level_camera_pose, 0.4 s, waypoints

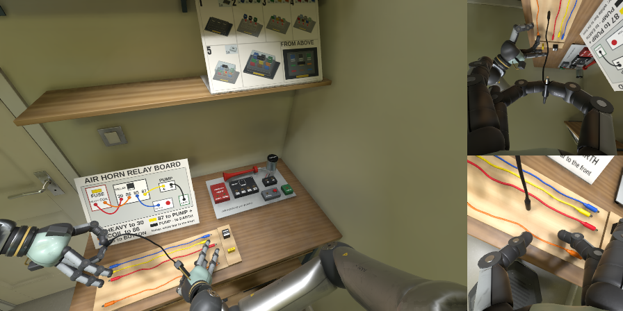R -144 724 246, -35 72 60, 66 -26 70, 36, tips 0 -28 145, 23 100 131, 0 26 146, -23 102 129. L -333 506 230, 69 68 24, -32 -1 95, 4, tips 0 13 129, 23 -78 145, 0 -8 131, -23 -77 145. Base. Camera 791, 0 64 77, 100 0 0
R464681312465572560566474570036t500500500i500500500m500500500r500500500 L417627307569568524468499595004t500500500i500500500m500500500r500500500 B500500500

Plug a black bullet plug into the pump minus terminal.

R461682312460569560568479571029t500504500i500502498m500496500 L417627307569568524468499595000t500496497m500507496
